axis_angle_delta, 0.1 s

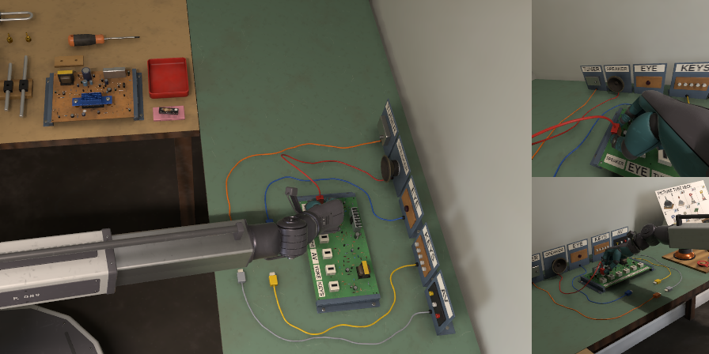R 906 -58 72, 24 66 -71, 94 -34 1, 0, tips 14 35 122, 16 64 122, 7 32 71, -8 29 64, -17 31 57. Base. Camera 333 -633 1396, 31 44 -84, 88 -48 7

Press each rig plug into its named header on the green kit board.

position: 0.0 0.0 0.0; rotation: -0.92 -0.21 -0.33 0.1; thumb: 0.2 0.8 -0.2; index: 0.1 -0.6 -0.1; middle: 0.0 0.0 0.0; ring: 0.0 0.1 -0.1; little: 0.1 0.0 0.1
base: 0.0 0.0 0.0
